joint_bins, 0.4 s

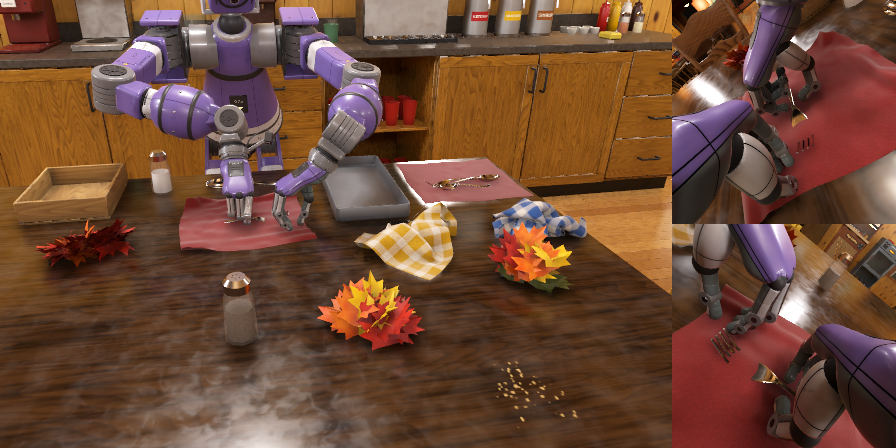R joints 116 20 -99 91 43 -70 83, 603 3 752, 1 0 -100, 100 1 1, 8, tips 18 30 106, 18 64 108, 6 43 74, -10 40 66. L joints 112 26 -84 51 116 -66 -70, 642 105 765, 1 -2 -100, -10 100 -2, 11, tips 15 -34 124, 21 -59 125, 4 -60 125, -13 -61 122. Torso joints 293. Base. Camera 1669 21 1258, -89 15 -44, 17 99 0

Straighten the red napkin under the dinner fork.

128 128 128 128 128 128 128 0 128 130 128 129 123 128 128 128 128 128 128 128 128 128 128 128 128 128 128 35 128 129 129 128 127 127 128 128 128 128 128 128 128 128 128 128
